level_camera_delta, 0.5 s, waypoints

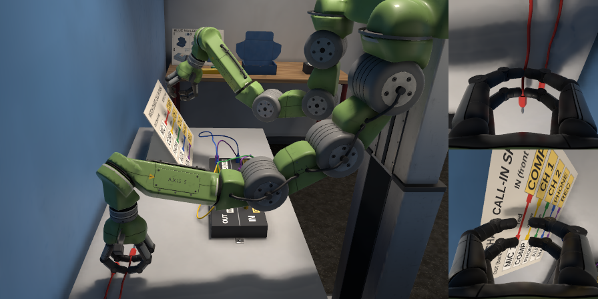R -167 420 1347, -47 87 19, 85 38 36, 15, tips 18 -16 130, 18 16 131, -18 16 130, -18 -16 131. L -204 633 671, 0 100 0, -100 0 -4, 0, tips 18 8 131, 18 -6 131, -18 -9 130, -18 9 130. Base. Camera 678, 1 43 90, 100 -3 0

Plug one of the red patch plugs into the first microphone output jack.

R501499500500500500499t500500500i500500500m500500500r500500500 L533410530499513525500t500491495i500512492m500512493r500489493 B500500500
